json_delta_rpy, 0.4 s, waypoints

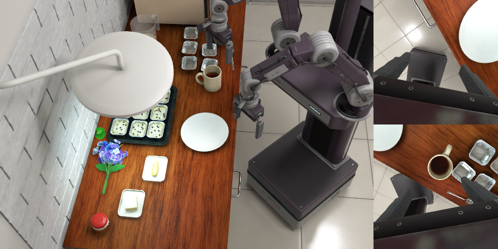R 283 -341 209, 0 0 -100, 0 -100 0, 110. L 406 -24 136, 0 0 -100, 0 -100 0, 110. Camera 1184 742 1623, -32 -50 -80, -79 61 -6

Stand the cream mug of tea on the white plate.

{"right": {"position": {"x": 0.2, "y": -0.3, "z": -1.8}}, "left": {"position": {"x": -0.2, "y": 0.1, "z": -7.8}}}
